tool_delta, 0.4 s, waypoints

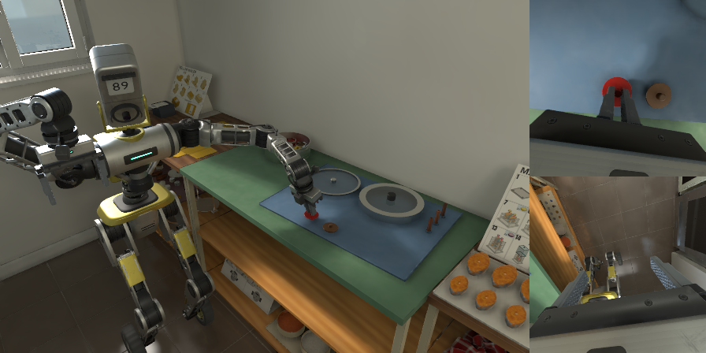R -459 439 744, 0 100 0, -77 0 -64, 110. L 143 774 1108, 24 95 20, 64 0 -77, 12. Base. Camera 1641, -2 49 87, 100 4 0

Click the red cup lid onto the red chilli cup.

R500500500 L554446463500500500495 B500500500
